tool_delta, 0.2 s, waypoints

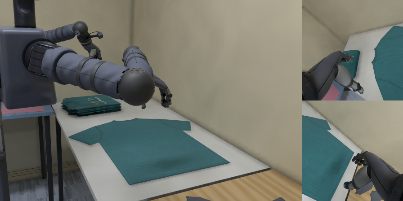R 26 313 1066, 0 100 0, 87 0 49, 75, tips 15 2 125, 21 93 126, 4 92 126, -12 92 122, -28 93 108. L -297 243 1530, 1 100 0, -36 0 -93, 96, tips 15 12 123, 21 -106 124, 4 -106 125, -13 -107 122, -28 -104 102. Base. Camera 603, 1 27 96, 100 -5 0

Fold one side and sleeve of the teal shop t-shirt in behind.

R490486530500500501485t500509500i500495500m500496500r500497500l500499500 L481491511500500486500
